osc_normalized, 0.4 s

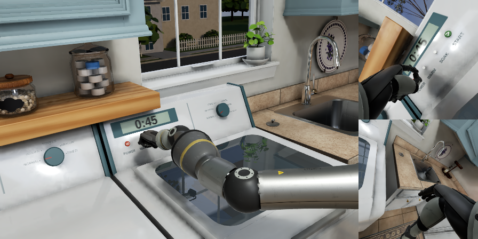R 497 74 1169, 0 0 -100, 100 0 0, 81, tips 13 -10 103, 18 89 104, 3 90 105, -11 90 102, -24 88 86. L 482 861 1036, 18 54 -82, -62 -58 -52, 0, tips 27 -65 80, 25 -95 101, 4 -34 53, -8 -32 49, -18 -31 45. Camera -462 530 1499, 92 20 -34, 20 -98 -5

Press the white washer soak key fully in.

[-0.001, 0.001, 0.000, 0.000, 0.000, 0.000, -1.00, 0.000, 0.000, 0.000, 0.000, 0.000, 0.000, 0.000, 0.000, 0.000, 0.000, 0.000, 0.000, 0.000, 0.000, 0.000, 0.332, -0.254, -0.026, 0.000, 0.000, 0.000, 1.00, 0.000, 0.000, 0.000, -0.002, 0.007, 0.004, 0.000, 0.000, 0.000, 0.000, 0.000, 0.000, 0.000, 0.000, 0.000]
